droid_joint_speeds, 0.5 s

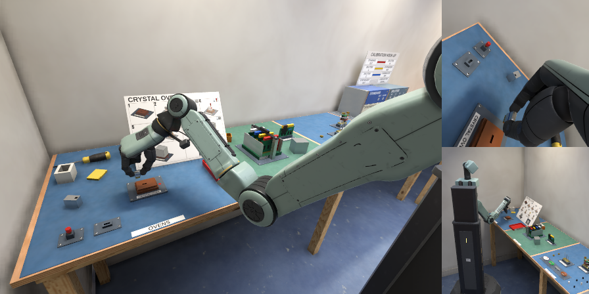R joints 38 29 96 34 -92 -61, 646 -287 90, 22 -17 -96, 86 49 11, 5, tips 20 39 148, 21 72 150, 8 54 76, -14 52 67. Torso joints 617. Base. Camera 365 249 483, 2 -89 -46, -100 -6 6

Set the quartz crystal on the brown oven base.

[0.06, 0.02, -0.16, -0.01, 0.05, -0.10, 1.00, 0.000, 0.000, 0.000, 0.000, 0.000, 0.000, 0.000, 0.000, 0.000, 0.000, 0.000, 0.000, 0.000, 0.000, 0.000, 0.000]
